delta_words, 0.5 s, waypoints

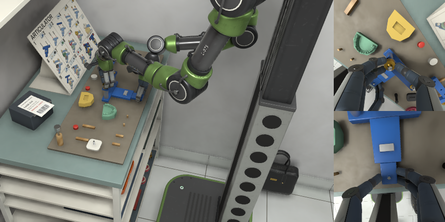R -36 1058 1222, -20 98 4, 21 0 98, 28, tips 0 -23 145, 12 22 146, -12 22 145. L -176 984 1200, 0 100 -1, -51 1 86, 17, tips 0 20 144, 12 -14 145, -12 -14 146. Base. Camera 1947, 5 68 73, 100 -8 0

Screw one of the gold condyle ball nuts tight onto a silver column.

R right 0 tipaway 0 close 15t500524490i500482494m500480493 L right 1 down 1 cw 70 close 16t500493499i500503499m500505499 B500500500
